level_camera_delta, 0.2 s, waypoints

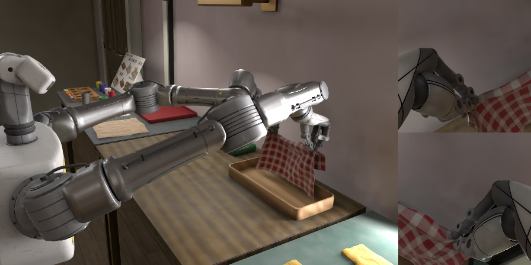R 375 434 1081, 15 98 9, 85 -18 49, 0, tips 17 41 135, 26 51 135, 7 51 135, -11 47 60. L 275 433 1254, 15 98 9, -85 18 -49, 0, tips 18 -50 134, 28 -54 136, 4 -45 133, -11 -47 60. Base. Camera 626, 0 34 94, 100 -1 0

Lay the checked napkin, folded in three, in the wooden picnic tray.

R480510490499499501500t503523491i496491496m498490494r500500500 L480510490499500501500t501480491i494513495m502505497r500500500 B500500500
